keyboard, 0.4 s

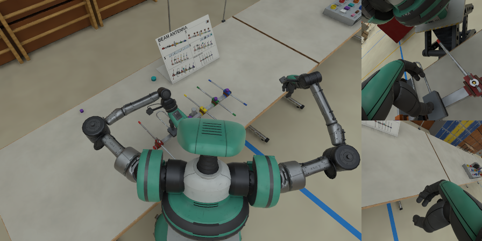R 515 917 833, 1 100 0, 6 0 100, 27, tips 15 26 124, 24 68 125, 6 68 125, -10 40 66, -22 39 60. L -29 1015 661, 0 100 0, -67 0 74, 59, tips 15 -9 124, 24 -83 125, 6 -83 125, -10 -40 66, -21 -39 59. Base. Camera 1157, -1 81 59, 100 2 0

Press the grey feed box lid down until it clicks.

R> x1 L> f16 w1 x1
